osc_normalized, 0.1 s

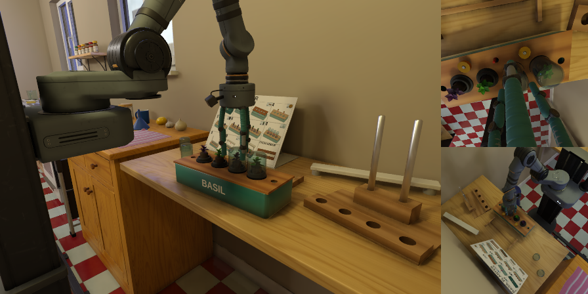R 431 -147 141, 1 0 -100, 55 -84 0, 65. Base. Camera -111 -639 370, 66 69 -28, 72 -70 -2

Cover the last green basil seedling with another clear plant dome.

[0.001, 0.009, 0.075, 0.000, 0.000, 0.000, -0.02, 0.000, 0.000, 0.000]
